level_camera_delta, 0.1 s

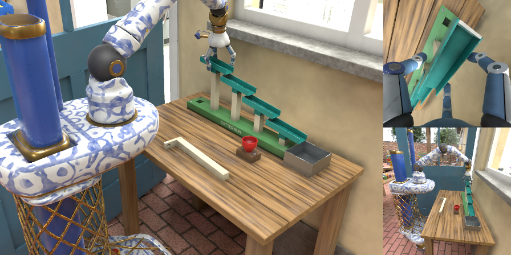R 120 546 1561, 5 98 20, 76 -16 63, 89, tips 0 -52 147, 46 26 147, -45 26 147. Base. Camera 800, 1 48 88, 100 -1 0

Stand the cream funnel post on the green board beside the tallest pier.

R503486501500500500501t500499500i501500500m499500500 B500500500
